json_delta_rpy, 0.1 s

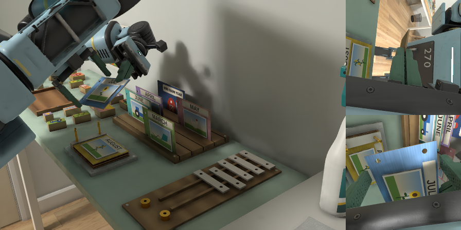R 403 65 958, 51 -11 -85, 85 16 50, 110. L 458 -6 985, -71 -62 -35, -52 11 85, 1. Base. Camera 40 -853 1278, 52 76 -39, 81 -58 -5

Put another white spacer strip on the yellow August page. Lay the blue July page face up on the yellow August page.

{"left": {"grip": 0.02}}
